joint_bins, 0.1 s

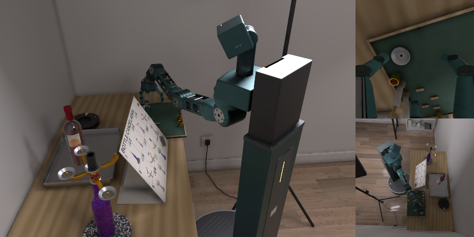R joints 11 69 44 11 -75 164, 723 -109 56, -1 0 -100, -100 -9 1, 126, tips 0 -71 153, 62 36 153, -62 36 153. Torso joints 410. Base. Camera -511 856 901, 61 -59 -52, -70 -71 -2

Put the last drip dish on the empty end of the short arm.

127 129 124 126 132 129 218 128 128 128 128 128 128 128 128 128 128 128 128 128
